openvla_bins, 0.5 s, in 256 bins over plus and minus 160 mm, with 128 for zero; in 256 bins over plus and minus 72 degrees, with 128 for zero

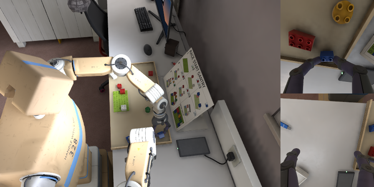R 25 333 947, 0 60 80, -12 -79 60, 126, tips 0 -74 146, 0 74 147. L 116 224 1169, 11 78 62, 92 -31 24, 25, tips 0 21 145, 0 -21 146. Base. Camera 1110, -1 -60 -80

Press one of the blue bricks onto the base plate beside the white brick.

128 128 128 128 128 128 255 128 128 128 128 128 128 77 86 132 128 159 168 20 128 128 128 128 128 128 128 128 128
